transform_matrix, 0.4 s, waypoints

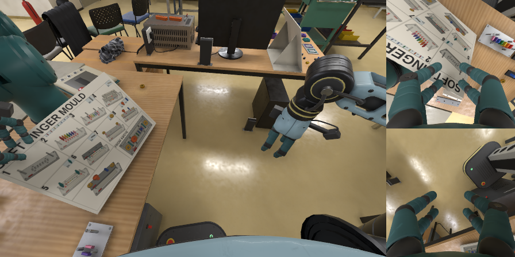R 328 -284 210, 0 0 -100, -72 69 0, 48, tips 19 -32 131, 19 32 131, -19 32 131, -19 -32 131. L 357 392 279, 0 -1 -100, -99 -15 0, 30, tips 19 23 131, 19 -23 131, -19 -22 131, -19 23 131. Base. Camera 126 -10 591, 60 -8 -79, -13 -99 0
right matrix: -0.692 -0.722 -0.003 0.328 -0.722 0.692 0.004 -0.284 -0.001 0.005 -1.000 0.210; gripper: 0.048; thumb: 0.019 -0.032 0.131; index: 0.019 0.032 0.131; middle: -0.019 0.032 0.131; ring: -0.019 -0.032 0.131
left matrix: 0.148 -0.989 0.001 0.357 -0.989 -0.148 -0.006 0.392 0.006 0.000 -1.000 0.279; gripper: 0.030; thumb: 0.019 0.023 0.131; index: 0.019 -0.023 0.131; middle: -0.019 -0.022 0.131; ring: -0.019 0.023 0.131
base: 0.000 0.000 0.000

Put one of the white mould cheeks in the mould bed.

right matrix: -0.692 -0.722 -0.003 0.328 -0.722 0.692 0.003 -0.283 -0.001 0.004 -1.000 0.210
left matrix: 0.470 -0.883 -0.006 0.347 -0.883 -0.470 0.003 0.490 -0.005 0.004 -1.000 0.260; middle: -0.019 -0.023 0.132
